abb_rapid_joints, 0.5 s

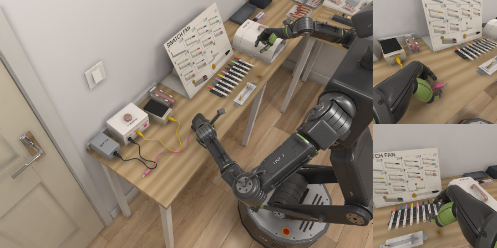R joints 17 57 -19 132 36 -71 89, 464 -224 185, 29 53 -80, 88 -48 0, 17, tips 15 25 125, 15 70 126, 6 43 74, -10 40 66, -21 39 60. L joints 27 57 -48 98 85 -34 17, 462 193 24, -14 -59 -80, -98 21 2, 17, tips 15 -24 124, 15 -69 126, 6 -44 74, -10 -40 66, -21 -39 59. Torso joints 420. Base. Camera 64 928 1119, 35 -49 -80, -81 -59 1
T_ROB_R: MoveAbsJ [17.1,56.7,-19.0,132.2,35.7,-70.5,89.1], vmax, fine, tool0;
T_ROB_R: g_MoveTo 16.8;
T_ROB_R: Set_thumb [15.2,24.6,124.8];
T_ROB_R: Set_index [15.3,69.5,125.7];
T_ROB_R: Set_middle [6.4,43.2,74.3];
T_ROB_R: Set_ring [-10.1,40.5,66.1];
T_ROB_R: Set_little [-21.4,38.9,59.8];
T_ROB_L: MoveAbsJ [26.5,56.8,-47.8,97.7,85.0,-34.2,16.6], vmax, fine, tool0;
T_ROB_L: g_MoveTo 16.9;
T_ROB_L: Set_thumb [15.3,-24.2,124.3];
T_ROB_L: Set_index [15.4,-68.8,125.8];
T_ROB_L: Set_middle [5.8,-43.5,74.1];
T_ROB_L: Set_ring [-10.2,-40.0,65.9];
T_ROB_L: Set_little [-21.3,-39.2,59.2];
Set_torso [419.8];
Set_base [0.0,0.0,0.0];

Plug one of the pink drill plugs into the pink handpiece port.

T_ROB_R: g_MoveTo 16.7;
T_ROB_R: Set_thumb [15.3,24.6,124.8];
T_ROB_R: Set_index [15.2,69.3,125.6];
T_ROB_R: Set_middle [6.2,43.4,73.8];
T_ROB_R: Set_ring [-10.2,40.2,65.7];
T_ROB_R: Set_little [-20.6,39.0,59.3];
T_ROB_L: MoveAbsJ [25.8,55.5,-48.2,96.4,84.5,-33.0,15.6], vmax, fine, tool0;
T_ROB_L: g_MoveTo 17.1;
T_ROB_L: Set_thumb [14.4,-24.2,124.3];
T_ROB_L: Set_index [14.7,-70.1,125.6];
T_ROB_L: Set_middle [5.7,-43.5,74.2];
T_ROB_L: Set_ring [-10.4,-40.1,65.4];
T_ROB_L: Set_little [-21.5,-39.2,58.6];
Set_base [-0.1,0.1,0.0];
